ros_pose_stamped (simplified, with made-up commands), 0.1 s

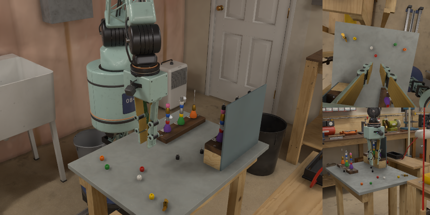R 647 -384 115, -1 2 -100, -100 0 1, 29. Camera 1332 -1043 682, -62 66 -43, 73 69 1
pose: {position: {x: 0.6466, y: -0.3841, z: 0.1147}, orientation: {x: -0.707, y: 0.707, z: 0.011, w: 0.005}}
gripper: {position: 0.0295}

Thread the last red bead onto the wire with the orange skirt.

pose: {position: {x: 0.6515, y: -0.4097, z: 0.0847}, orientation: {x: -0.706, y: 0.708, z: 0.000, w: 0.001}}
